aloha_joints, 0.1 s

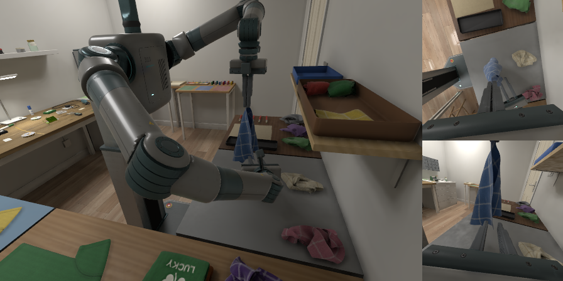R joints 67 40 -104 83 -11 51 -117, 545 -51 914, -22 94 -26, 97 23 -1, 27. L joints 115 18 -107 112 -71 74 173, 500 15 1131, 0 1 -100, 100 -9 0, 2. Torso joints 792. Camera 591 -768 1377, -27 85 -46, 96 28 -5
[2.004, 0.309, -1.860, 1.955, -1.232, 1.296, 3.014, 0.01, 1.165, 0.695, -1.820, 1.441, -0.194, 0.896, -2.045, 0.21, 0.792]

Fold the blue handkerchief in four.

[2.004, 0.309, -1.860, 1.954, -1.232, 1.296, 3.014, 0.00, 1.154, 0.679, -1.815, 1.451, -0.201, 0.867, -2.049, 0.11, 0.792]
